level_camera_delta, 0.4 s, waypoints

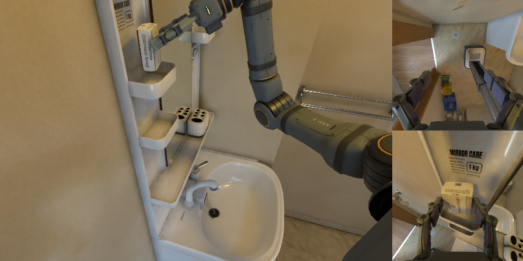R -82 143 508, -86 49 -13, -9 11 99, 63. L -119 311 -176, 0 100 0, 29 0 96, 106. Camera 1743, 1 62 78, 100 -1 0

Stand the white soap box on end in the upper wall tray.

R497545502500500500490 L500500500500500500500
